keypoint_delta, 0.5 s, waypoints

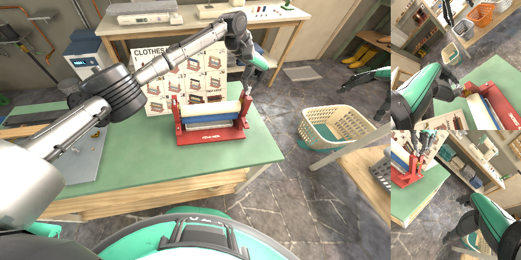R 479 293 303, -1 100 0, -26 0 97, 96, tips 15 -12 123, 21 106 124, 4 106 125, -13 107 122, -28 104 102. L 197 332 423, 1 100 -2, -99 0 -12, 2, tips 15 -35 124, 16 -60 126, 6 -44 66, -10 -42 59, -22 -40 54. Base. Head 6 50. Camera 546, -1 82 58, 100 1 0

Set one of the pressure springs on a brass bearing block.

R500500500t500500500r500500500 L500530500504499501495499500t501494499i501505499m500500500l500500500 B500500500
